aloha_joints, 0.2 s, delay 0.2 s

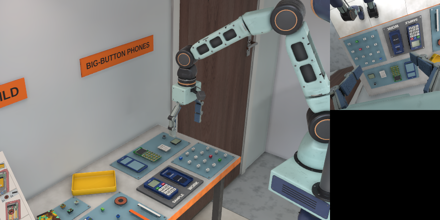R joints -35 20 -10 104 4 56 16, 446 210 181, 0 0 -100, -13 99 0, 138. Torso joints 353. Base. Camera -467 1121 898, 67 -59 -44, -66 -75 0
[-0.611, 0.357, -0.173, 1.814, 0.071, 0.975, 0.275, 1.00, 0.353, 0.000, 0.000, 0.000]

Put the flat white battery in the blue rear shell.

[-0.581, 0.388, -0.152, 1.794, 0.066, 0.966, 0.165, 0.71, 0.352, 0.000, 0.000, 0.000]
